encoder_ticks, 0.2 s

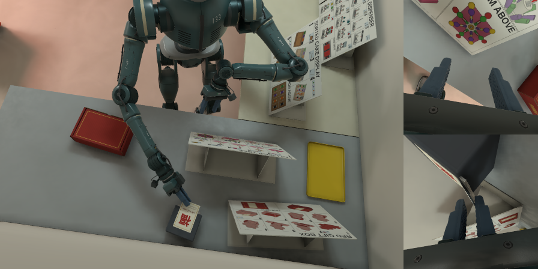R joints 60 23 -65 48 -83 15 86, 752 -143 93, 80 48 -37, -55 31 -78, 14. L joints 78 30 -85 129 -125 81 112, 384 6 158, 40 -30 -86, 16 -91 39, 56. Torso joints 453. Base. Camera 905 -206 1313, -33 13 -93, 17 98 8
2729,2310,1308,2598,1099,2219,3024,14,2933,2392,1082,3512,625,2965,3327,56,453,0,0,2048

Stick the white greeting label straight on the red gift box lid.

2738,2315,1300,2599,1090,2218,3041,0,2933,2393,1082,3513,625,2966,3327,56,453,0,0,2048
